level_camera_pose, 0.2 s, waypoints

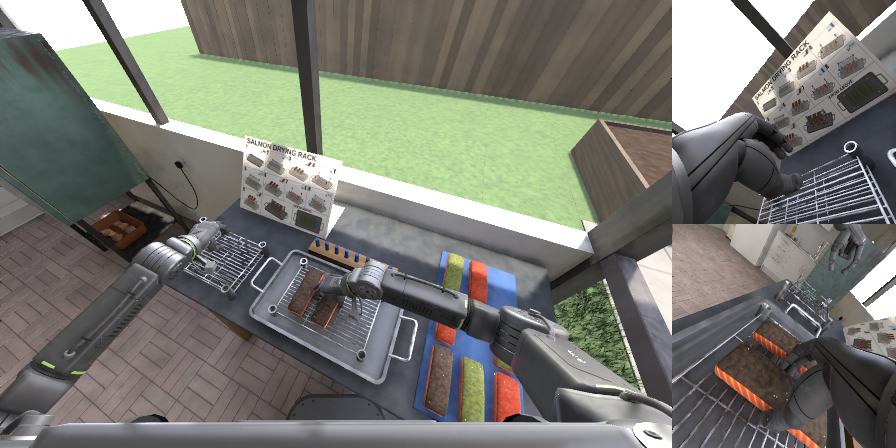R -21 654 268, -9 99 -6, -90 -5 42, 53, tips 13 5 105, 20 71 105, 5 70 105, -8 34 49, -18 34 44. L -331 525 398, 1 92 39, -14 39 -91, 27, tips 13 -20 104, 20 -59 105, 6 -59 105, -8 -33 56, -18 -33 50. Base. Head 0 49. Camera 699, 0 75 66, 100 0 0
R495664317491599494410495542053t500500500i500500500m500500500r500500500l500500500 L417631349501592539486539409027t500500500i500500500m500500500r500500500l500500500 B500500500 E500500

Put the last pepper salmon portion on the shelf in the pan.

R495664317491599494410495542055t500499500i500501500m500502500r500499504l500500504 L417631349501592539486539409026t500499500i500499500m500499500
